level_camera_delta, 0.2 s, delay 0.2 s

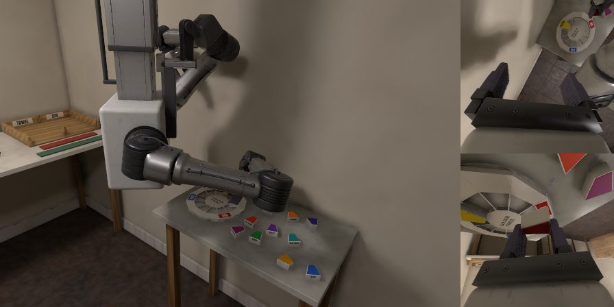R 49 660 1055, -39 92 -4, 11 1 -99, 44. L -204 237 1391, 50 87 1, -29 18 -94, 94. Base. Camera 1534, 2 41 91, 100 -5 0

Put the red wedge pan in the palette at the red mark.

R453518515500476500490 L500500500 B500500500
